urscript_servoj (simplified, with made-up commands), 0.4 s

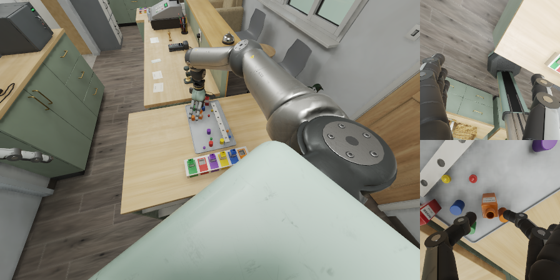R joints 88 32 -119 47 -67 21 -12, 652 -390 952, -2 3 -100, -52 85 4, 41, tips 0 -30 145, 23 102 129, 0 28 146, -23 98 134. L joints 144 41 -131 110 -76 35 -121, 491 268 1253, 0 0 -100, 0 -100 0, 126, tips 0 76 145, 23 -74 147, 0 -74 147, -23 -74 147. Torso joints 865. Base. Head -38 57. Camera 111 -44 1578, 43 -34 -84, -62 -79 0
right: servoj([1.5445, 0.5546, -2.0749, 0.8166, -1.1669, 0.3618, -0.2152])
right: rq_move(173)
right: set_thumb([0.000, -0.030, 0.145])
right: set_index([0.023, 0.102, 0.129])
right: set_middle([0.000, 0.028, 0.146])
right: set_ring([-0.023, 0.098, 0.134])
left: servoj([2.5070, 0.7148, -2.2914, 1.9214, -1.3181, 0.6090, -2.1090])
left: rq_move(0)
left: set_thumb([0.000, 0.076, 0.145])
left: set_index([0.023, -0.074, 0.147])
left: set_middle([0.000, -0.074, 0.147])
left: set_ring([-0.023, -0.074, 0.147])
set_torso([0.865])
set_base([0.000, 0.000, 0.0000])
set_head([-0.6631, 0.9943])

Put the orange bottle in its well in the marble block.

right: servoj([1.5081, 0.5296, -2.0796, 0.7722, -1.1409, 0.3689, -0.2204])
right: rq_move(172)
right: set_thumb([0.000, -0.031, 0.145])
right: set_ring([-0.023, 0.102, 0.129])
left: servoj([2.5064, 0.7141, -2.2917, 1.9204, -1.3179, 0.6093, -2.1095])
set_base([0.000, 0.000, 0.0003])
